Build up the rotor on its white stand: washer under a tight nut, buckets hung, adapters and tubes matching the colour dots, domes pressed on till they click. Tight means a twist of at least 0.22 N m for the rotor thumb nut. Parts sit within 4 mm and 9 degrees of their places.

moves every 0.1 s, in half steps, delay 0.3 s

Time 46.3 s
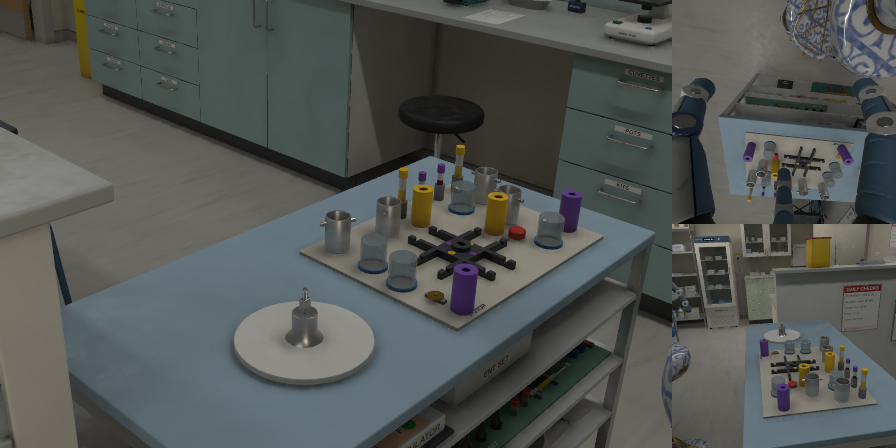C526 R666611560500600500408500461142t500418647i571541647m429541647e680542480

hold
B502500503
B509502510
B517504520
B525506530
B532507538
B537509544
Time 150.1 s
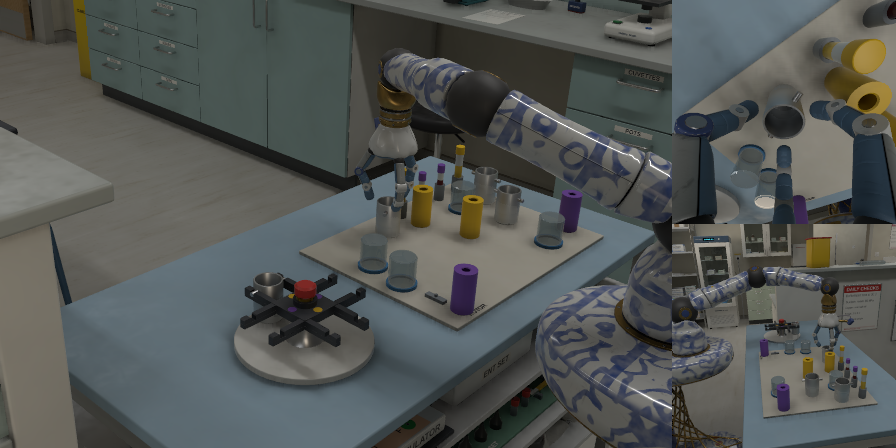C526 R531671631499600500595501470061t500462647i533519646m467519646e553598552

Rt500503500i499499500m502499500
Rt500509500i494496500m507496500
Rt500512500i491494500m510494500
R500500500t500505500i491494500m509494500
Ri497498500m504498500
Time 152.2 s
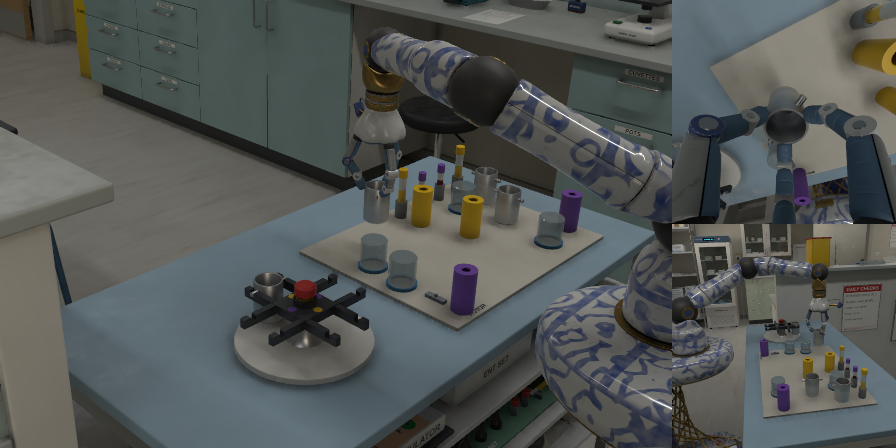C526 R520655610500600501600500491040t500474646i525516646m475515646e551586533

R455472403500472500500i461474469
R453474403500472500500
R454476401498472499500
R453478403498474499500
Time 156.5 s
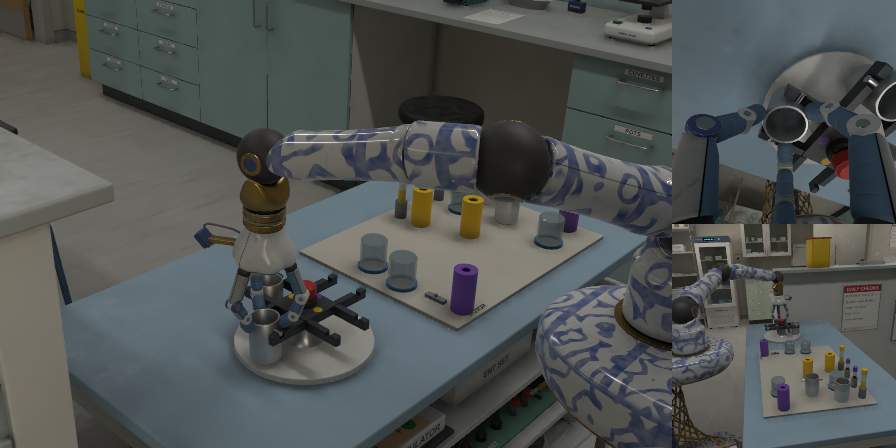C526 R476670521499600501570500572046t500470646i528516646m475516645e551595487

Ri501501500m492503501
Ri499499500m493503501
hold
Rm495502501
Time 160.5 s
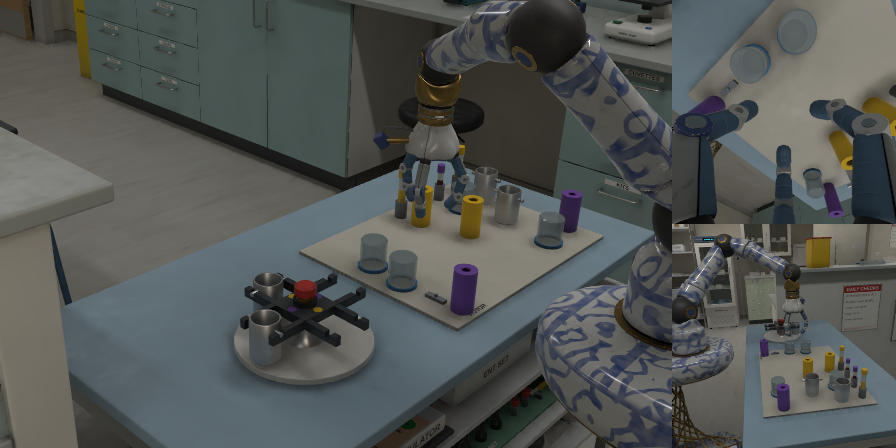C526 R548656598499600500538501592061t500462647i533519646m467519646e566565525

R571508580502488501500e511514570
R572510581503488499500
R571510578501490498500
R571512578500490500500
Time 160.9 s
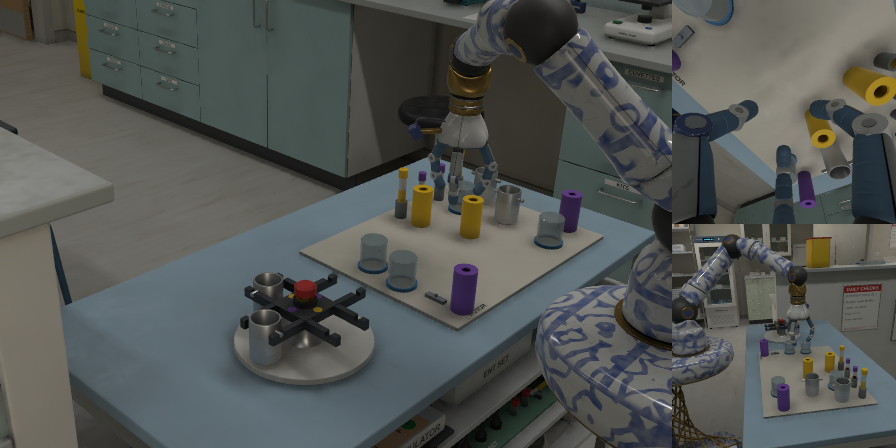C526 R564658616500600499530501595061t500462647i533519646m467519646e568567541

R570514577502490501500
R567516574502490501500e525532569
R560516566502490501500
R548518554502492501500
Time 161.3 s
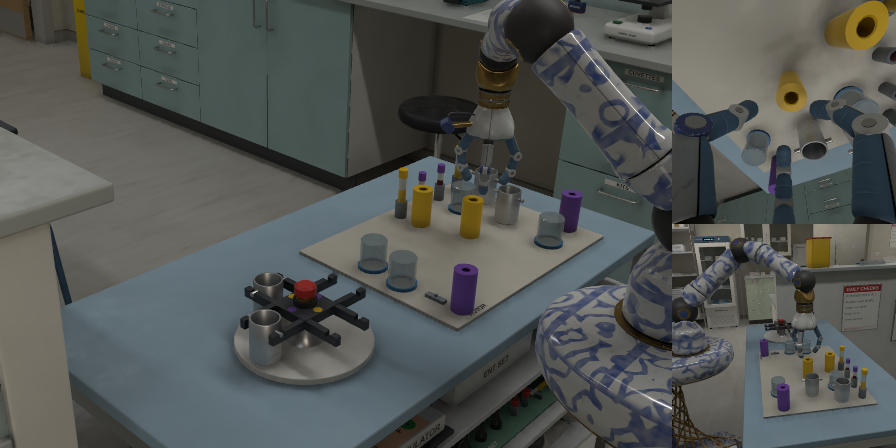C526 R580661633500600499522501598061t500462647i533519646m467519646e574572558

R531516532
R516512517503498499500
R506506507
hold
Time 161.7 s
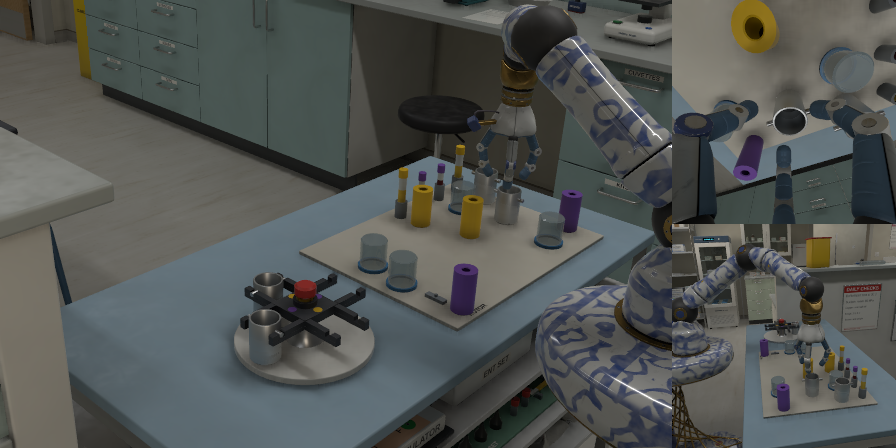C526 R592664646499600499516501599061t500462647i533519646m467519646e579578570

hold
hold
hold
R500502500500486500500
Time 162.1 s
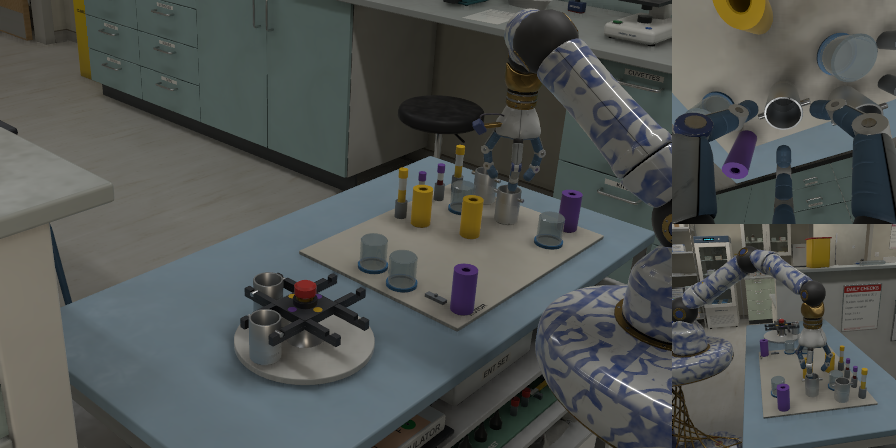C526 R593666647500600500515500599061t500462647i533519646m467519646e579579570

R500504500500472500500
R500506500500468500500
R498506499500468500500
R500506500500468500500
R500508500500470500500
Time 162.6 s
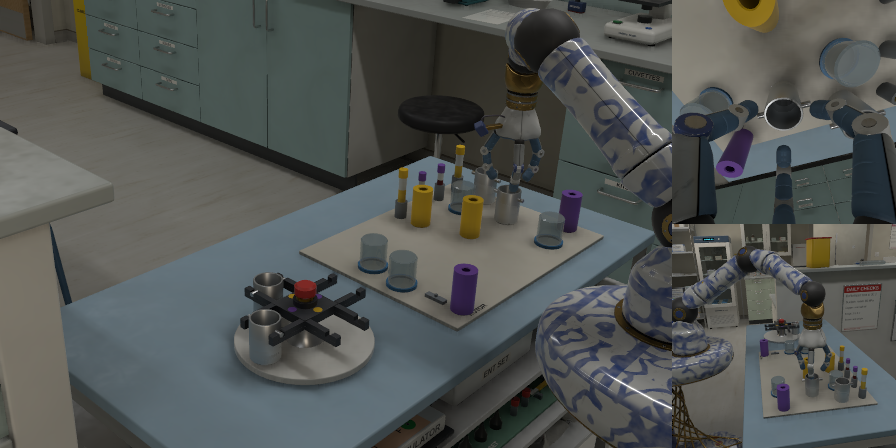C526 R593666647500600500501500600061t500462647i533519646m467519646e580578570

R500514500500482500500
R500520500
R500518500
R500512500
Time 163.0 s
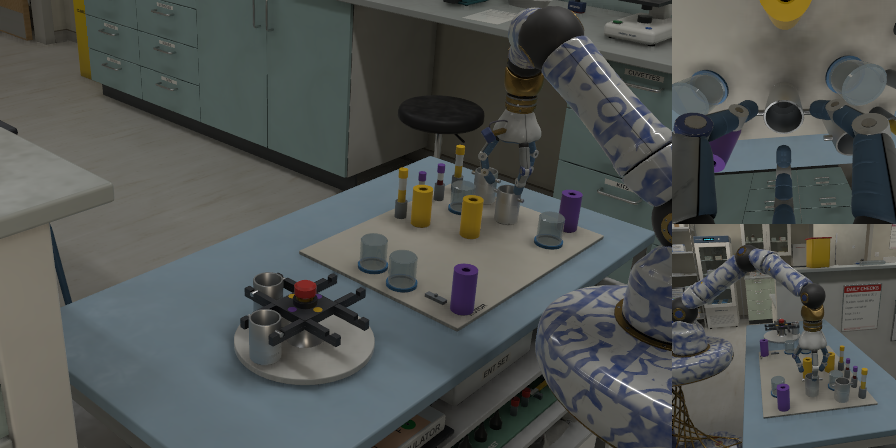C526 R593668647500600500479500598061t500462647i533519646m467519646e581578571

R501506498
Re494506499
R500500500
Rt500503500i498499500m502499500
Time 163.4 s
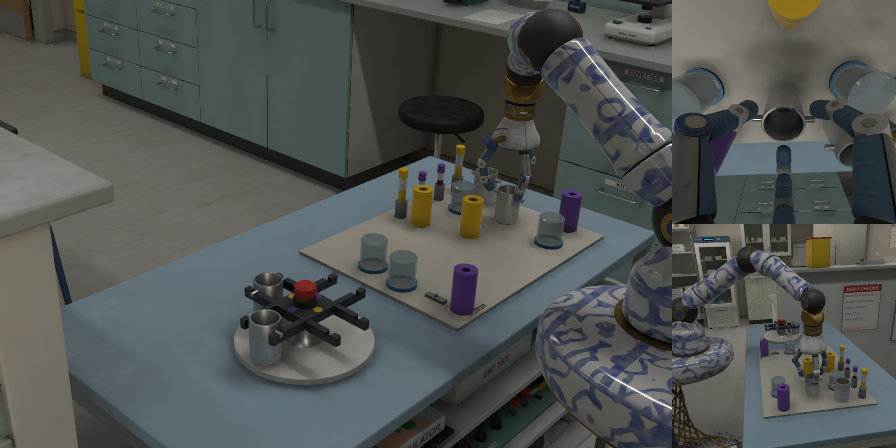C526 R593672647500600500478500598061t500462647i533519646m467519646e581579572

Rt500509500i493496500m507496500
Rt500512500i490494500m510494500
Rt500505500i496498500m504498500
Rt500509497i488493496m512494496
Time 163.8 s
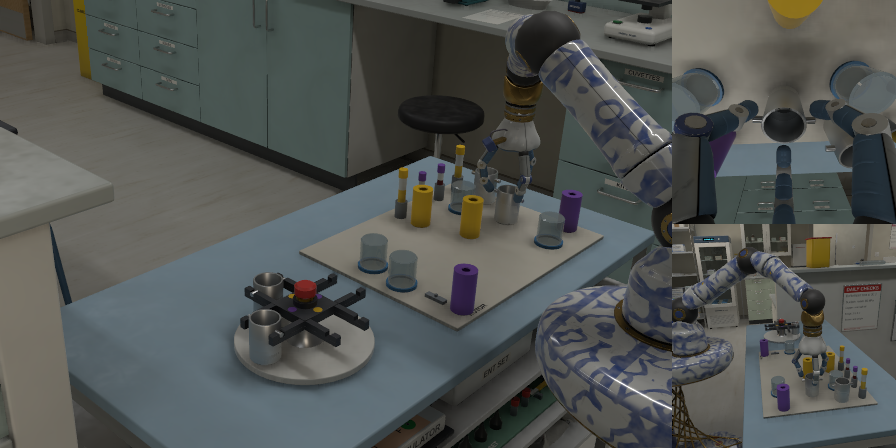C526 R593672647500600500478500598059t500463647i532519646m467519646e580580572

Rt500522490i473485486m527485486
Rt500533481i461477471m540477471
Rt500534481i460477470m540477470
Rt500532481
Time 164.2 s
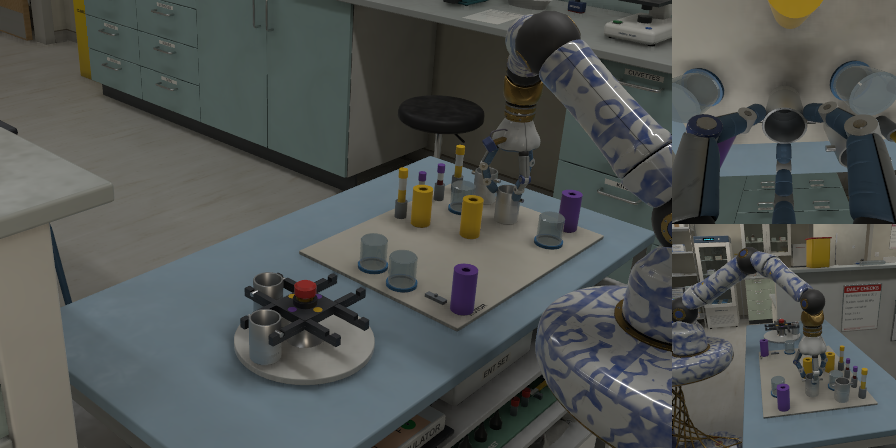C526 R593672647500600500478500598043t500471646i526515646m474515646e580580572

Rt500532482
hold
hold
R500484500
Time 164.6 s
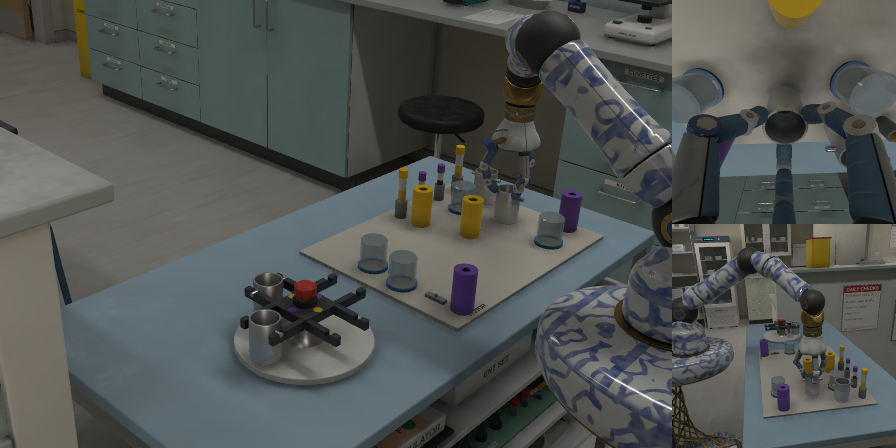C526 R593672647500600500478500598040t500474645i525514645m475515645e580580572

R498468499
R494444490500502500500
R487424481500506500500
R472424456500514500500
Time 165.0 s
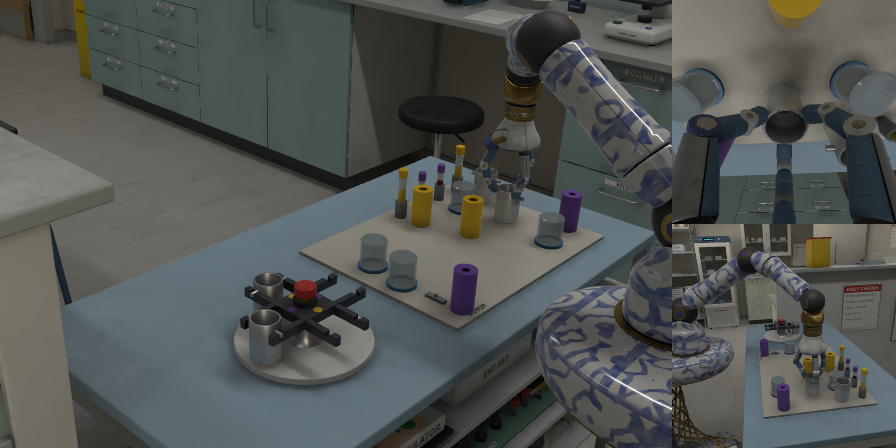C526 R593670647500600500478500598040t500474645i525514645m475515645e580578571

R457436436498522499500
R446448422498528499500e475458422
R442460417498530499500e475464417
R440470412498530499500e480468415
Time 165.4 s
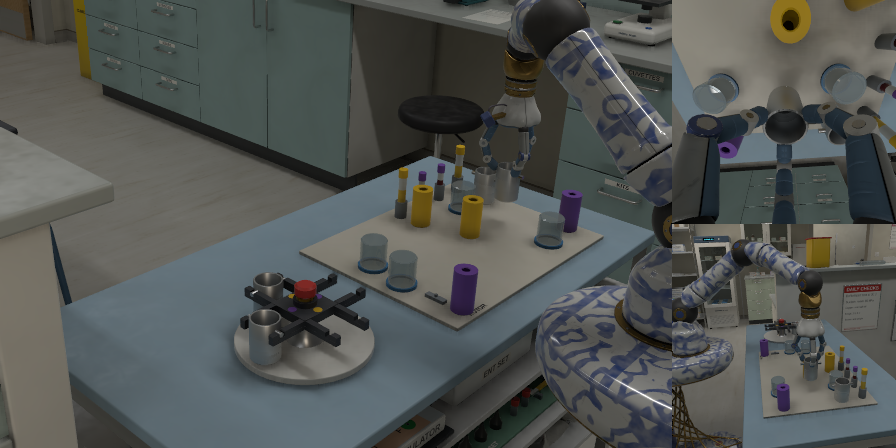C526 R588655640500600500486500599040t500474645i525514645m475515645e579568560

R442476413498532499500e487474416
R440482412498532499500e490478418
R439486409498532499500t500531483i459478470m539476470e492482419
R439488409498532499500e494486420
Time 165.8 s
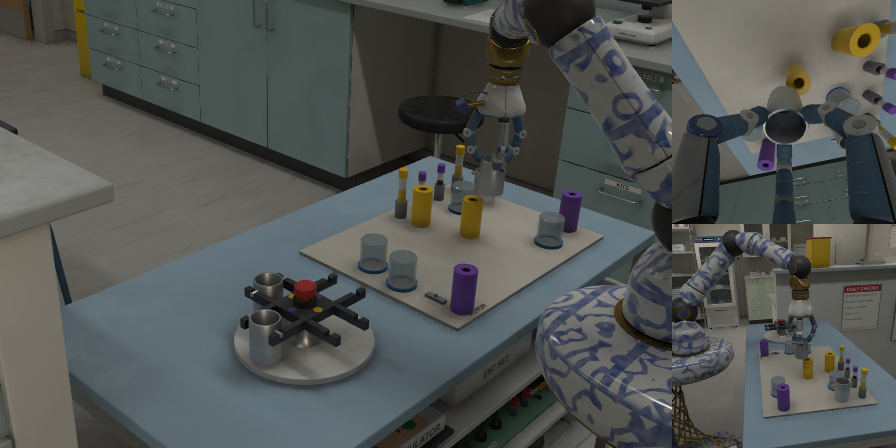C526 R575647622500600500508500600040t500474645i525514645m475515645e575561541

R439490409498530499500e497490423
R439494409498530499500e496494425
R439496409498532499500e495500427
R438498411498532499500e496506429
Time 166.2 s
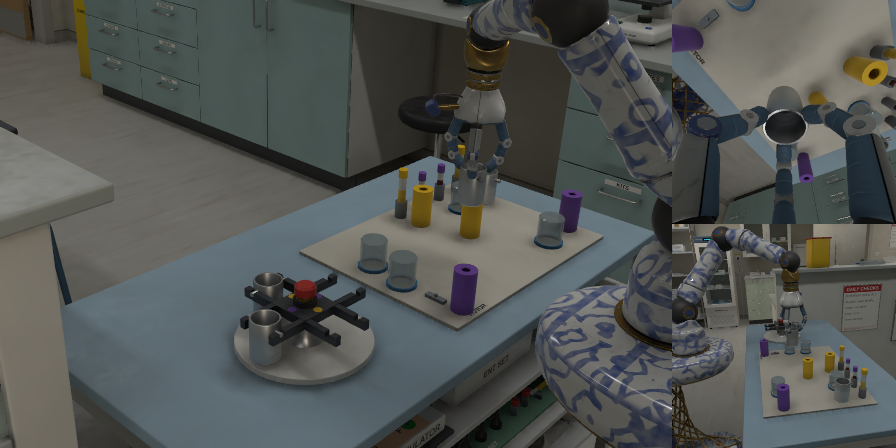C526 R562644603500600500532500595040t500474645i525515645m475514645e574557523

R438500411500530500500e498510430
R439500409499530502500e495514431
R439500409497532501500e493518435
R440504412498532499500
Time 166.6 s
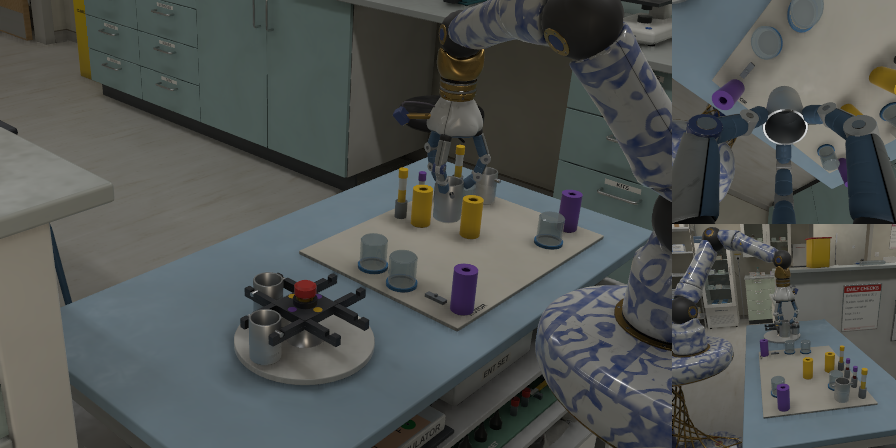C526 R548643583501600500554499584040t500474645i525515645m475514645e573558506

R440506412498530499500
R441506410500530500500
R438506411500532500500
R438508411497532501500m541478470e492536447
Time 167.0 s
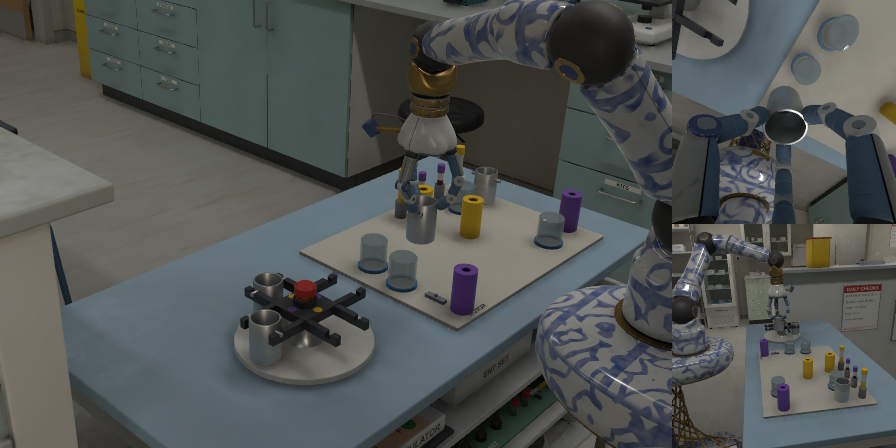C526 R534644563501600500572499569040t500474645i525515645m475514645e572563492

R440512412497530501500
R442514413500530500500
R442516413500530500500
R448518422499526502500
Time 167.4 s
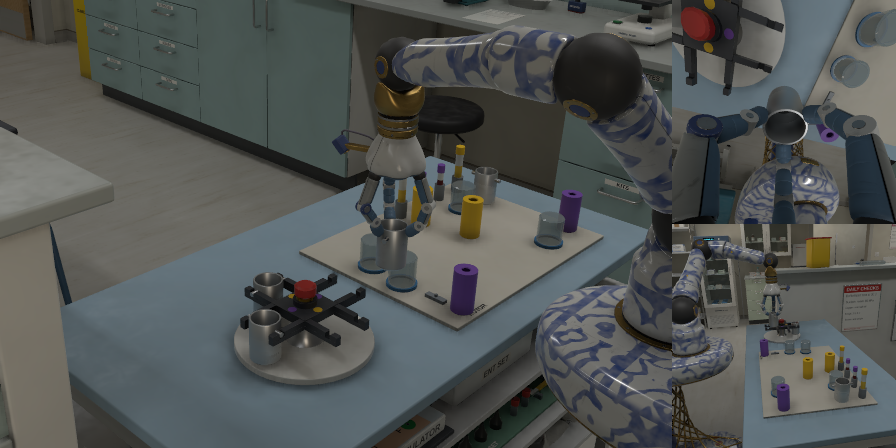C526 R521646544501600500587499550040t500474645i525515645m475514645e571570480

R457518436497522501500
R471516458498516499500e491526482
R483514479500508500500
R493508492499502502500
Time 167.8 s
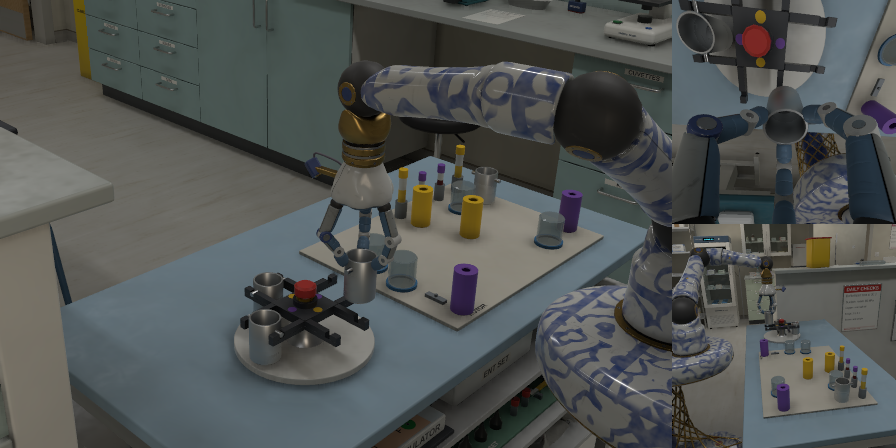C526 R508650526502600500595498531040t500474645i525515645m475515645e569578472

hold
R502498501
hold
hold
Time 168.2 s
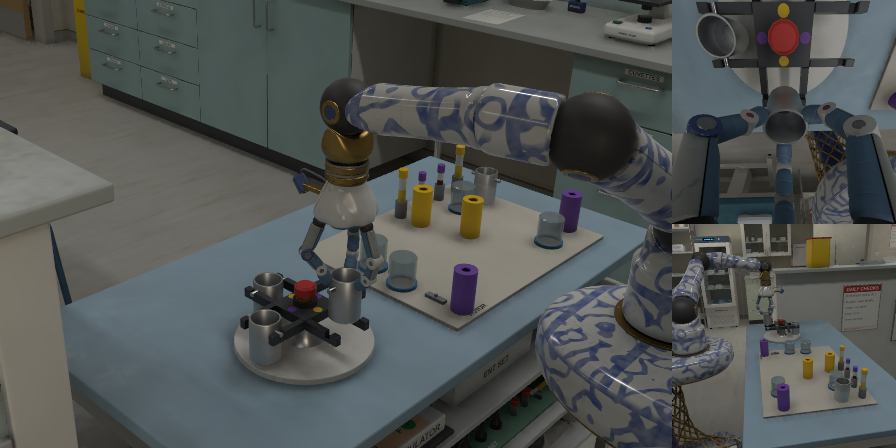C526 R505652521502600500597498525040t500474645i525515645m475515645e568580471

R502506501498502499500
R502516501499502497500
R500528500
R500536500
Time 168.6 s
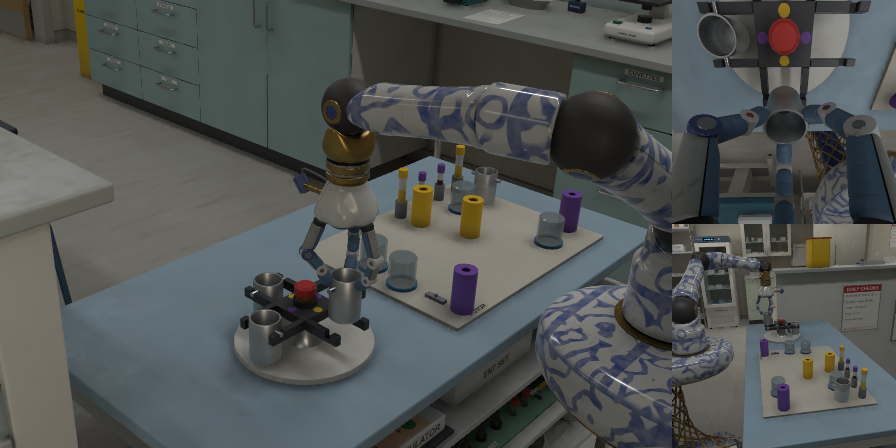C526 R505653521502600499597499525040t500474645i525515645m475515645e568580471

R500540500
R500542500t500530484
R500542500
R500538500e492520494
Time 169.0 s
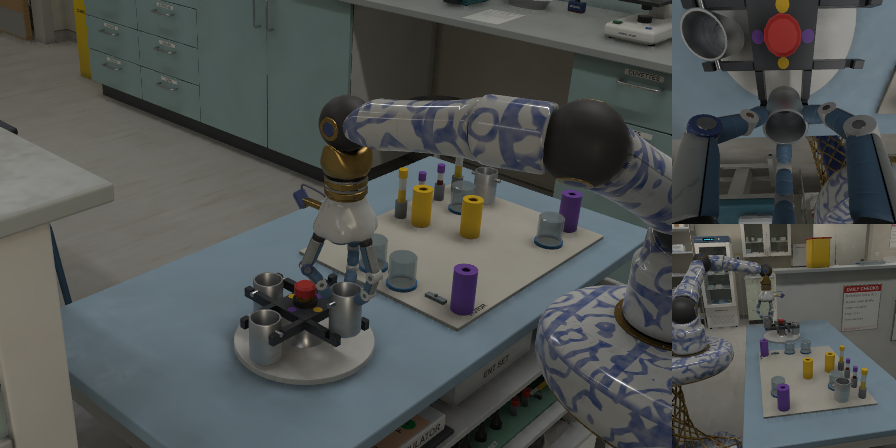C526 R505661521503600499597498525040t500474645i525515645m475515645e566583471

R502528501e494518495
R502516501
R502506501
hold
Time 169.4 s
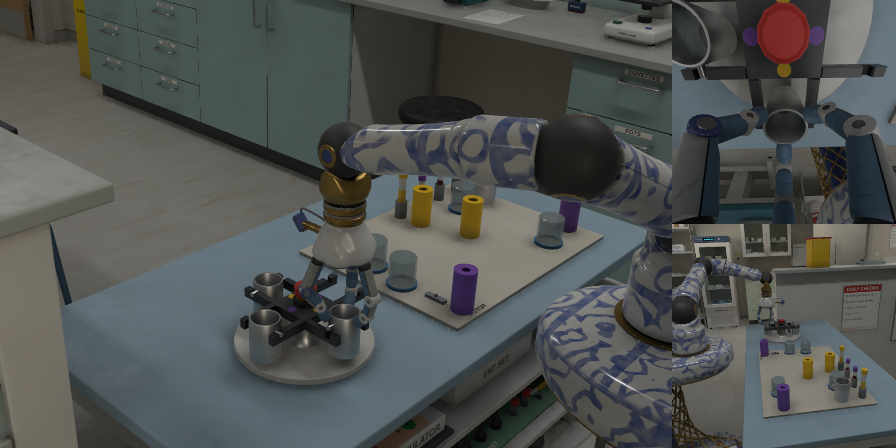C526 R505669521503600499597498525040t500474645i525515645m475515645e565587470

hold
R500500500t500516493i476487488m523487488
Rt500500499i499500500m501500500
Rt500499500i501500500m499500500
Rt500499500i501501500m499501500
Rt500499500i501501500m499501500
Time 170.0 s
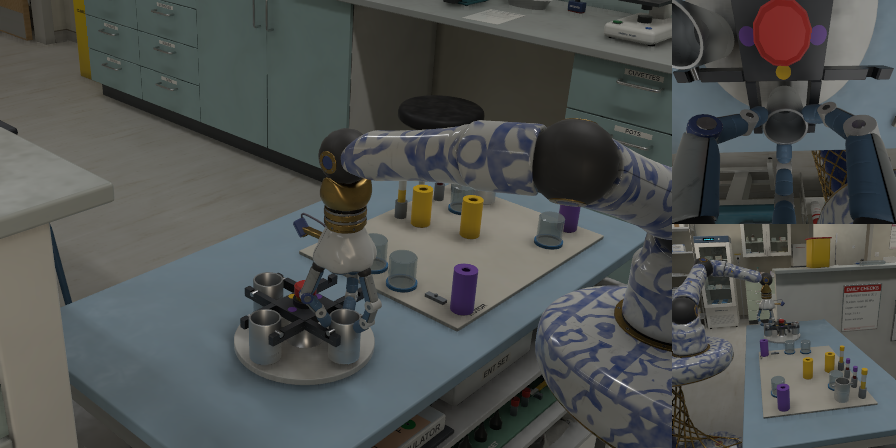C526 R505670521503600499597498525041t500473645i525515646m475515646e564587470

Rt500498500i502501500m499501500
Rt500494501i505503501m497502500
Rt500492501i506503501m497502500
Rt500492501i506504501
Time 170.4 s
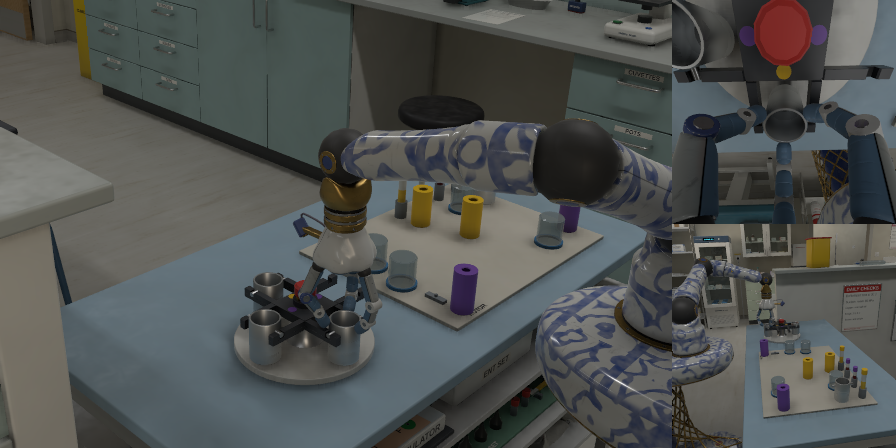C526 R505670521503600499597498525046t500471645i527515646m472516646e564587470

Rt500493501i505503501
Rt500495501i504503501
Rt500496501i504502501
Rt500503500i496498499m505497499
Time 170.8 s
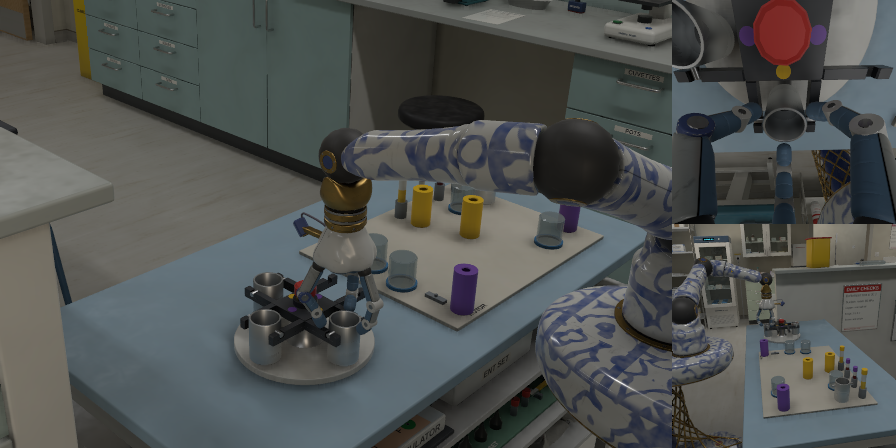C526 R505670521502600499597498525056t500464646i531518646m469518646e565587470

Rt500511498i486492496m513492496
Rt500518495i477487492m521488492
Rt500499501i503502502m495503502
Rt500492502i508505502m492506502
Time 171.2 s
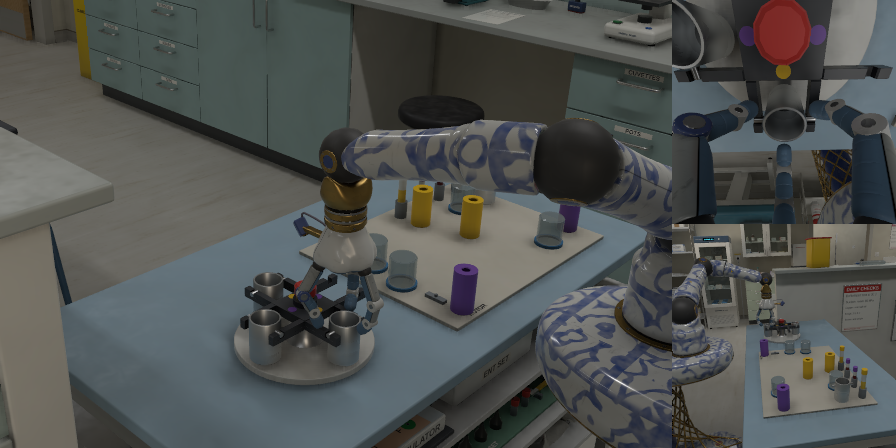C526 R505670521502600499597498525056t500462646i531518646m471517646e565587470

Rt500491503i509506503m490507503
Rt500494501i506504501m494504501
Rt500495501i504503501m499501500
Rm501499500
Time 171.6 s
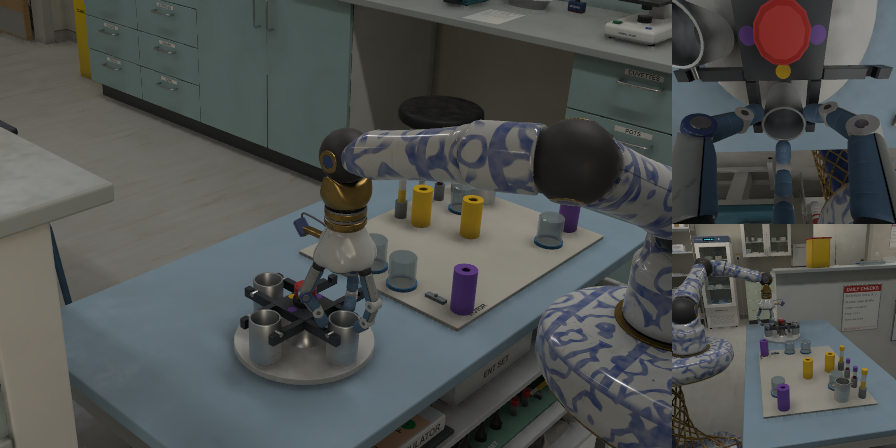C526 R505670521502600499597498525052t500466646i529517646m470517646e565587470

Rm502499500
hold
hold
R501496503i502501501
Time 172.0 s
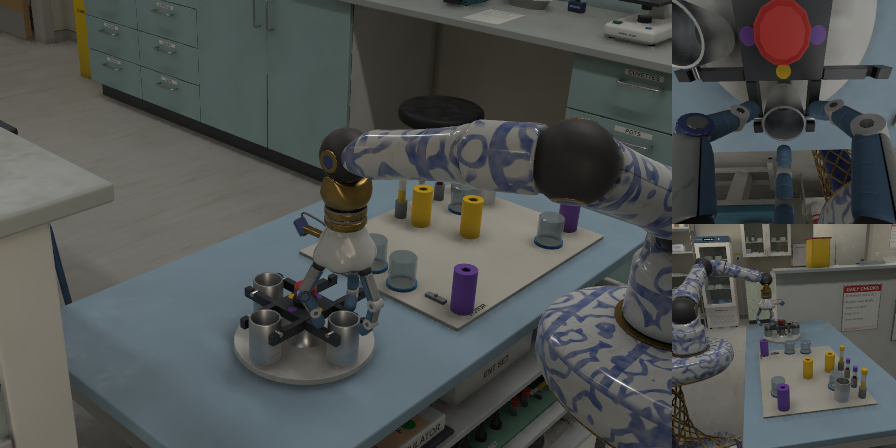C526 R505669521502600499597498525059t500463647i532519647m467519647e565587470

R502484505500498500500t500497501i503501501m499500500
R513468524500492500500t500499500i502500500m498501500
R526456548500486500500i500500499
R537460571498480499500t500501499i499500499e501466531
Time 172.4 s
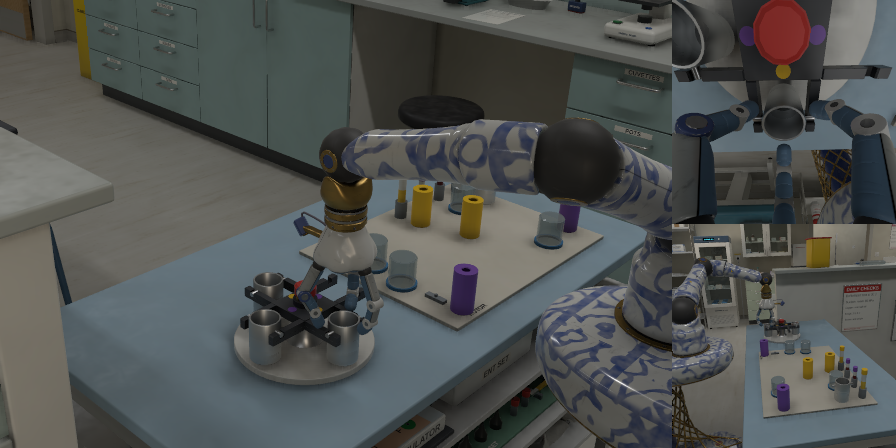C526 R506669522502600499597498525061t500461647i534520647m468518647e565586470

R544470585498476499500e495468539
R546478590500474500500e494468546
R548482591500472500500e495470548
R549488594500472500500e492474554
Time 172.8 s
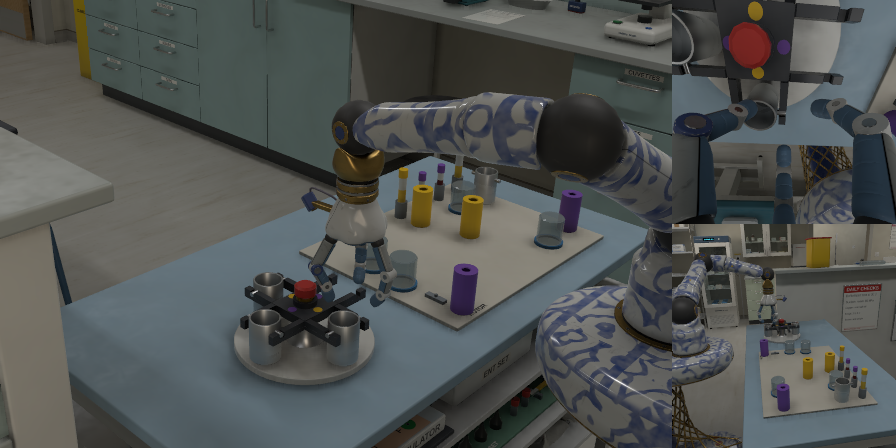C526 R512661533502600499593498537062t500461647i534520647m467519647e565579477

R549492594502474501500e490478557
R549494594502474501500e492480558
R549494594501472498500e492482565
R549496594501472498500e491486566
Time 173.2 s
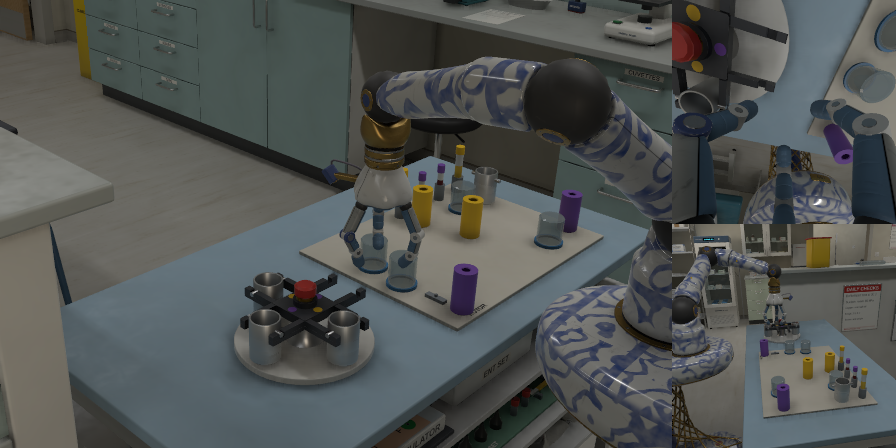C526 R523657554502600498583499555062t500461646i534520647m466519647e564573489

R549498594502472501500e492490567
R550500595502472501500e493492570
R549500594502472501500e495494575
R549502594500472500500e497498576
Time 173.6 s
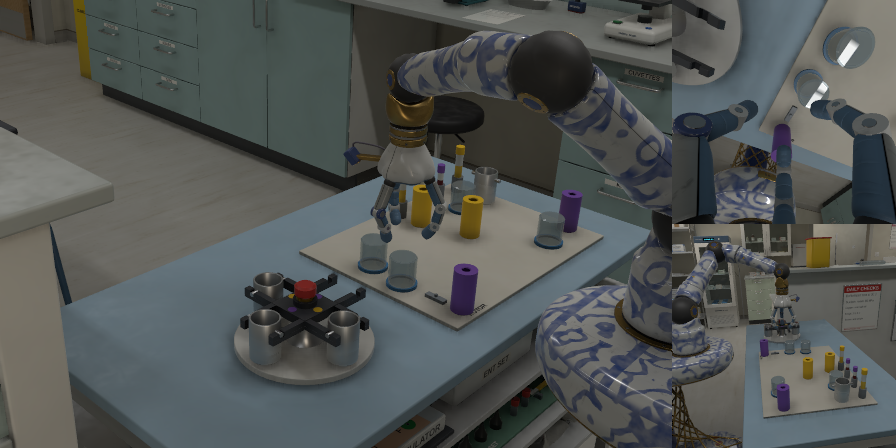C526 R534656574502600499570500572062t500461646i534520647m466519647e562569504

R549504592500474500500e500504580
R549504594502474501500e503506579
R549504594502472501500e504508580
R549504592502472501500e508512581
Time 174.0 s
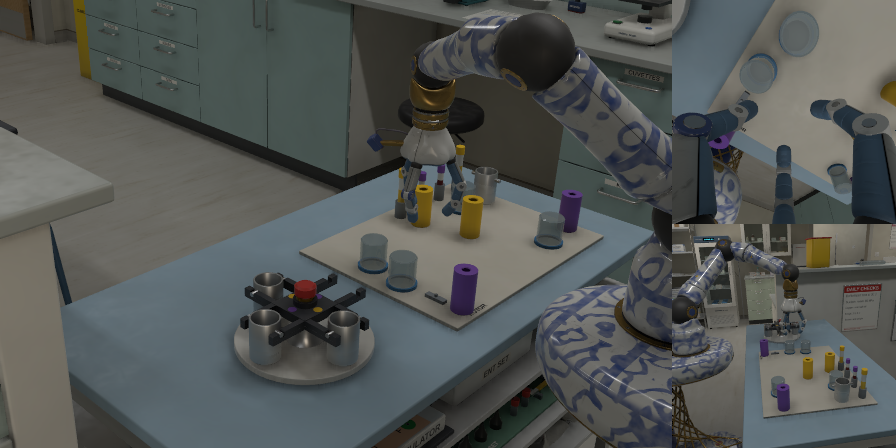C526 R545657595502600499553500585062t500461646i534520647m466519647e561569521

R549506592502472501500e512516581
R549506594502472501500e516520583
R549506594502474501500e521524583
R549508592501474503500e525528583
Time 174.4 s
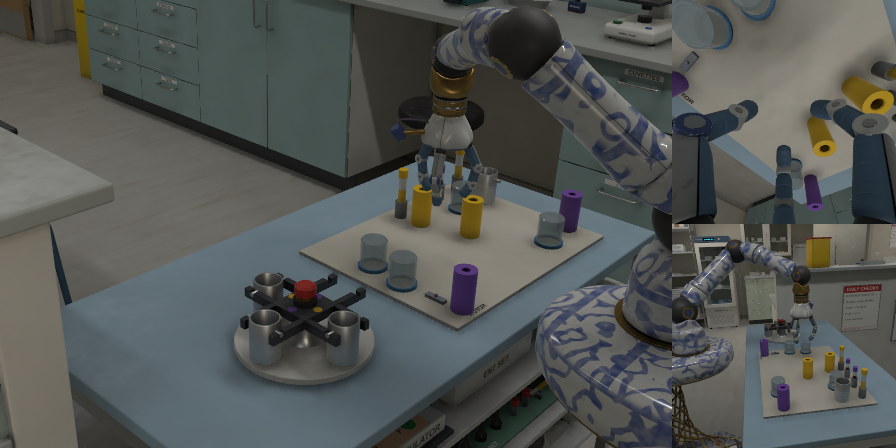C526 R556658615501600499534500594062t500461646i534520647m466519647e563572540

R549508592501472503500
R549510592502472501500
R549510594502474501500
R547512593502474501500
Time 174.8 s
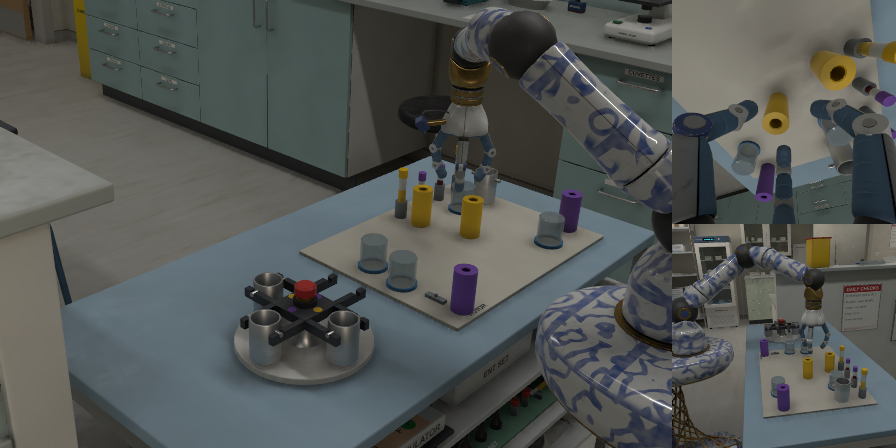C526 R567660635501600499513501599062t500461646i534520647m466519647e568578559

R547514593502472501500
R542514584503474504500
R536512573503478504500
R527510555502484501500
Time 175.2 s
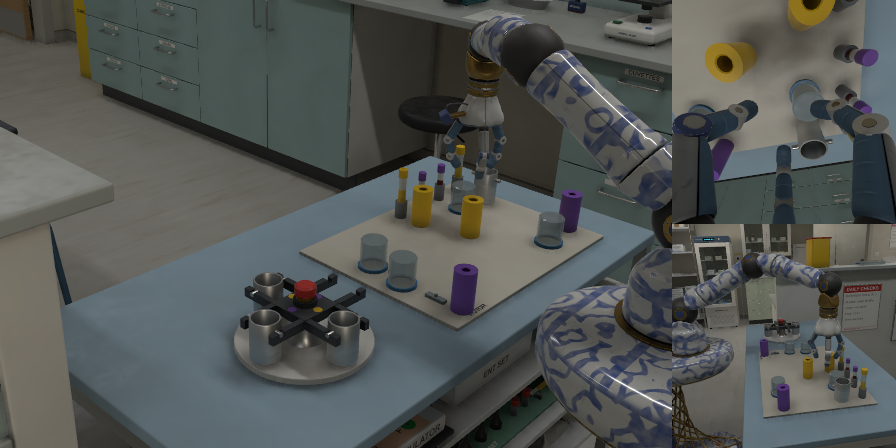C526 R578662656501600499492501600062t500461646i534520647m466519647e580589578

R517512535502490501500
R508508517
hold
hold
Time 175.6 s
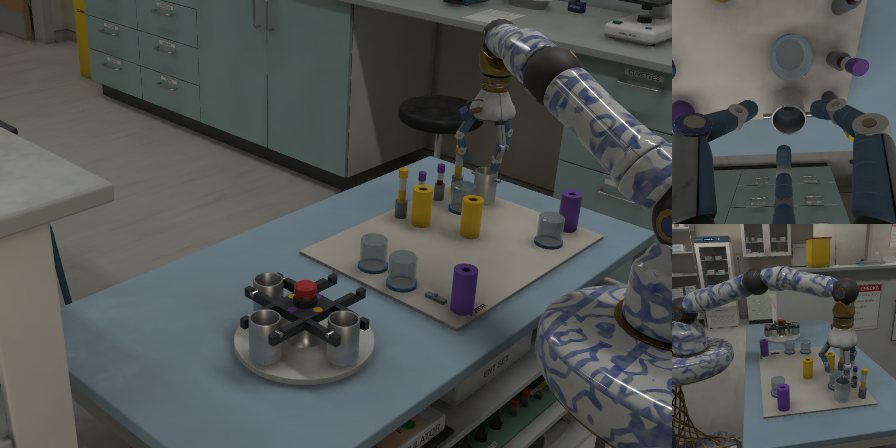C526 R586665670500600499477501597062t500461646i534520647m466519647e591600590

hold
hold
hold
R497498501
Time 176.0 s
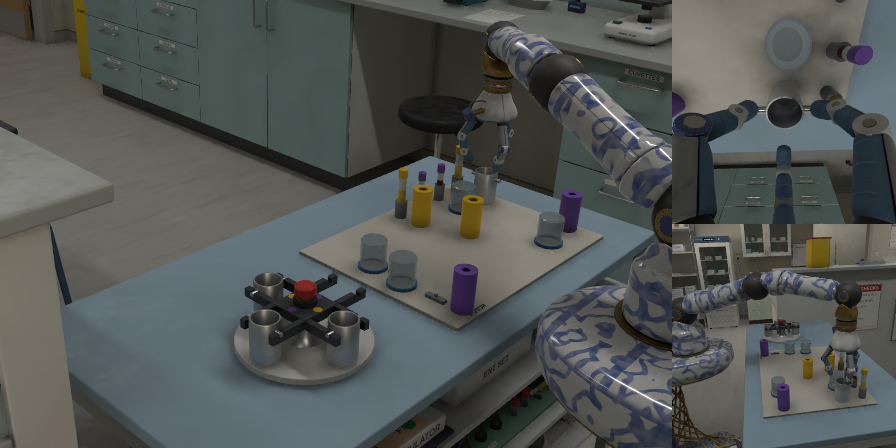C526 R586666671500600500477500597062t500461646i534520647m466519647e592600590

hold
hold
R501502498
R501508498
R501516498
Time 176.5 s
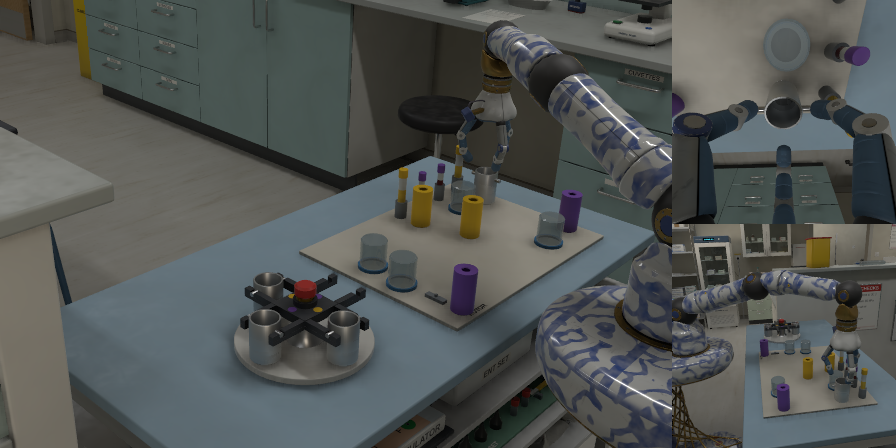C526 R586665672500600500477500597062t500461646i534520647m466519647e592601590

R500524500
R500526500
R500520500
R500512500
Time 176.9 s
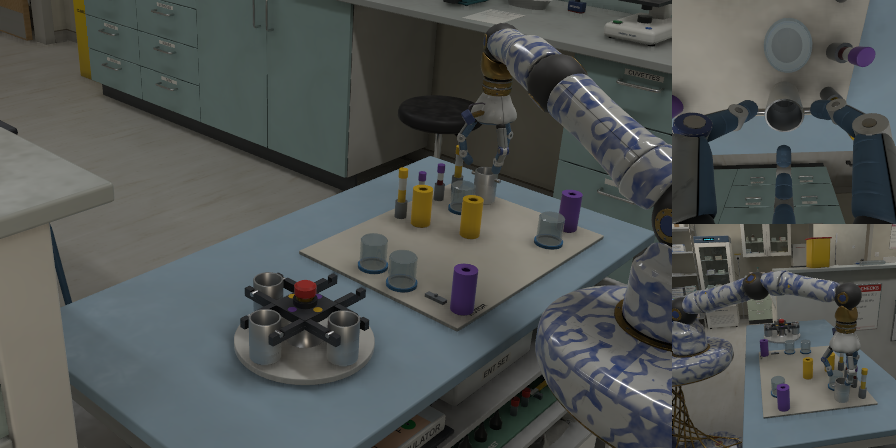C526 R586668671500600500477500597062t500461646i534520647m466519647e591601590

hold
hold
R500500500t500502500i498498500m503498500
Rt500508500i493496500m508496500
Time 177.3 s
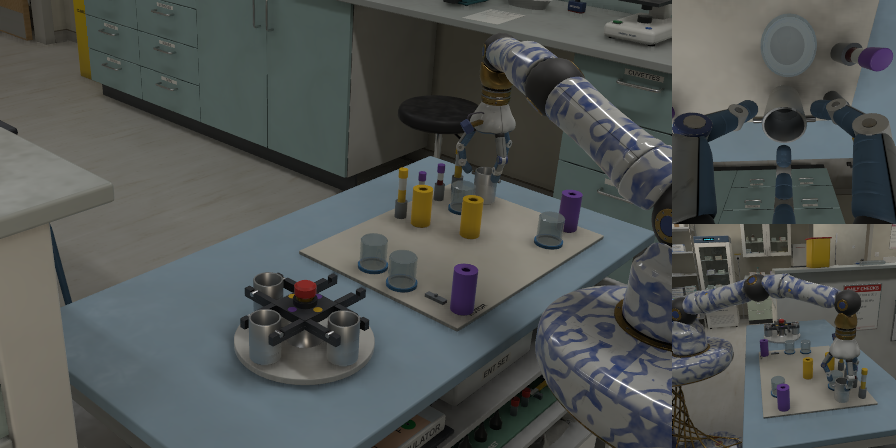C526 R586672671500600500477500597062t500461646i534520647m466519647e590602590

Rt500512500i490494500m511494500
Rt500506500i496498500m504498499
Rt500509497i487493496m513492495
Rt500521490i472484485m528483484
Rt500533482i460477471m541477470
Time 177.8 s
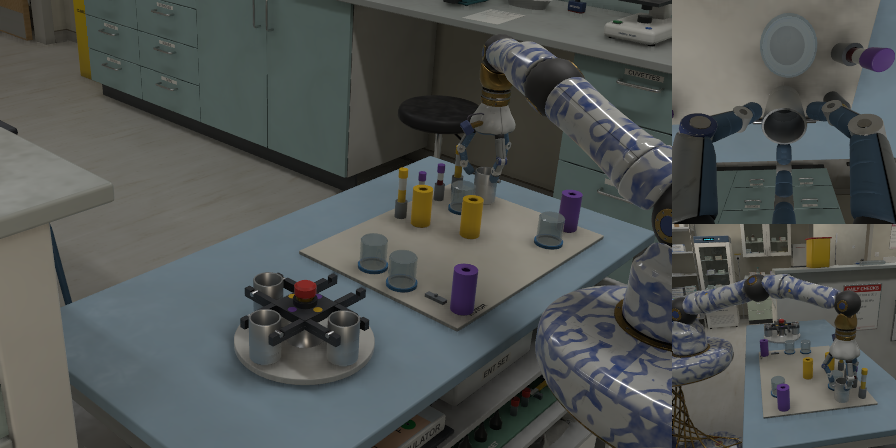C526 R586672671500600500477500597046t500470647i527516647m474515647e590602590

Rt500533481i459477469m541477468
Rm541477469
Rt500532482
Rt500531483
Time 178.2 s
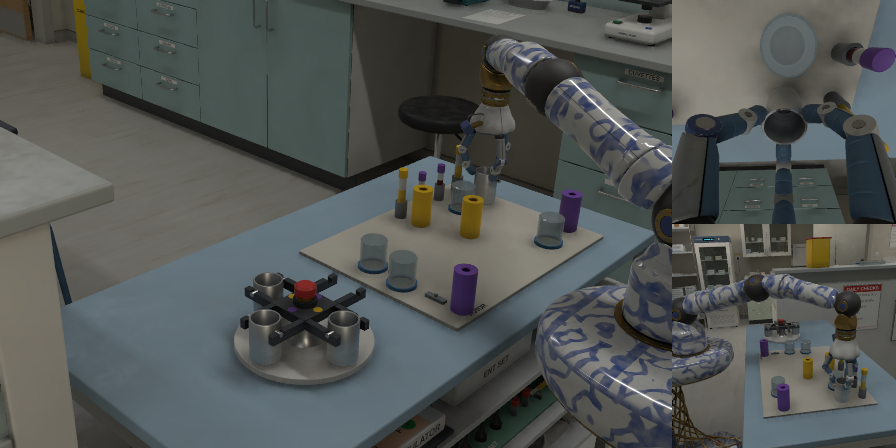C526 R586672671500600500477500597041t500473645i525514646m476514646e590602590

hold
hold
R501484498
R501468498
R499448497
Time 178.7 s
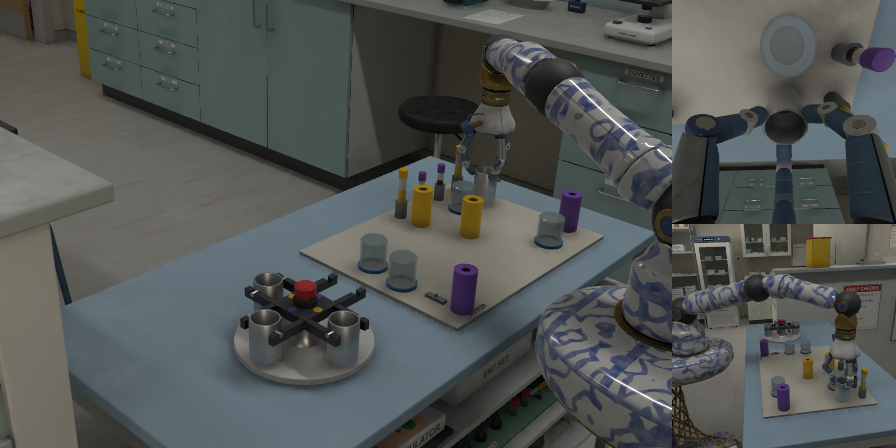C526 R586672671500600500477500597040t500473645i525514646m476514646e590602590

R497434496e503482495
R484430477
R470440455500498500500
R458452434
